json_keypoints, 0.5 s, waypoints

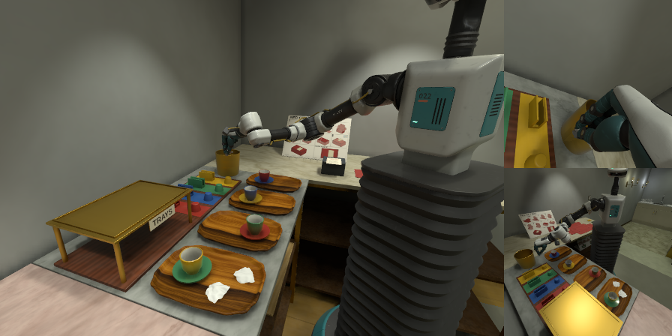R 378 -664 170, -3 -35 -93, 18 -92 34, 0, tips 17 42 125, 25 51 126, 6 46 125, -10 43 56, -22 42 51. Base. Camera 819 286 445, -49 -81 -32, -86 51 2
{"arm": {"points": [382.1, -621.8, 282.1, 376.5, -655.0, 166.5, 380.0, -673.5, 173.4], "thumb": [17.2, 42.0, 124.8], "index": [24.7, 50.6, 125.7], "middle": [5.8, 46.1, 124.9], "ring": [-10.3, 42.8, 56.0], "little": [-21.7, 41.6, 51.2]}, "base": [0.0, 0.0, 0.000]}

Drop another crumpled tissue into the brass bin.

{"arm": {"points": [337.2, -729.7, 274.4, 323.5, -770.8, 162.0, 319.1, -788.5, 170.8], "thumb": [20.7, 83.5, 98.8], "index": [18.1, 29.8, 115.2], "middle": [2.9, 27.5, 111.5], "ring": [-10.4, 43.0, 55.6], "little": [-21.1, 40.8, 51.5]}, "base": [0.2, -0.1, -0.001]}
